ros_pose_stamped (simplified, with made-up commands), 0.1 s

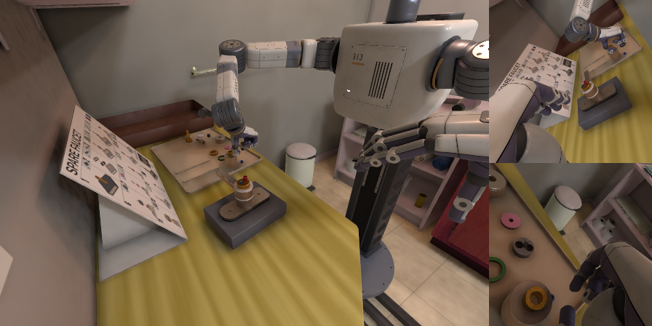R 452 -221 906, 3 -6 -100, -86 -51 1, 8, tips 18 30 106, 18 63 108, 7 43 74, -10 40 66, -22 39 60. L 480 310 1118, 8 -30 -95, -24 92 -31, 96, tips 15 12 123, 21 -106 124, 4 -106 125, -13 -107 122, -28 -104 102. Base. Camera 781 407 1314, -40 -74 -54, -86 51 -6
right_pose: {position: {x: 0.4520, y: -0.2214, z: 0.9058}, orientation: {x: 0.869, y: -0.493, z: 0.029, w: 0.021}}
right_gripper: {position: 0.0079}
right_thumb: {thumb_x: 0.0176, thumb_y: 0.0305, thumb_z: 0.1063}
right_index: {index_x: 0.0180, index_y: 0.0633, index_z: 0.1078}
right_middle: {middle_x: 0.0065, middle_y: 0.0433, middle_z: 0.0742}
right_ring: {ring_x: -0.0098, ring_y: 0.0400, ring_z: 0.0661}
right_little: {little_x: -0.0216, little_y: 0.0391, little_z: 0.0598}
left_pose: {position: {x: 0.4803, y: 0.3097, z: 1.1176}, orientation: {x: -0.128, y: 0.979, z: -0.157, w: 0.022}}
left_gripper: {position: 0.0960}
left_thumb: {thumb_x: 0.0151, thumb_y: 0.0120, thumb_z: 0.1231}
left_index: {index_x: 0.0211, index_y: -0.1057, index_z: 0.1242}
left_middle: {middle_x: 0.0040, middle_y: -0.1062, middle_z: 0.1253}
left_ring: {ring_x: -0.0125, ring_y: -0.1069, ring_z: 0.1216}
left_little: {little_x: -0.0281, little_y: -0.1044, little_z: 0.1022}
base: {forward: 0.0000, left: 0.0000, turn_left: 0.000}

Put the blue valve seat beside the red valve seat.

right_pose: {position: {x: 0.4448, y: -0.2344, z: 0.8908}, orientation: {x: 0.909, y: -0.416, z: 0.031, w: 0.018}}
right_gripper: {position: 0.0081}
right_thumb: {thumb_x: 0.0176, thumb_y: 0.0302, thumb_z: 0.1064}
right_index: {index_x: 0.0180, index_y: 0.0634, index_z: 0.1079}
right_middle: {middle_x: 0.0065, middle_y: 0.0434, middle_z: 0.0743}
right_ring: {ring_x: -0.0098, ring_y: 0.0400, ring_z: 0.0662}
right_little: {little_x: -0.0214, little_y: 0.0391, little_z: 0.0599}
left_pose: {position: {x: 0.4800, y: 0.3096, z: 1.1175}, orientation: {x: -0.128, y: 0.979, z: -0.157, w: 0.021}}
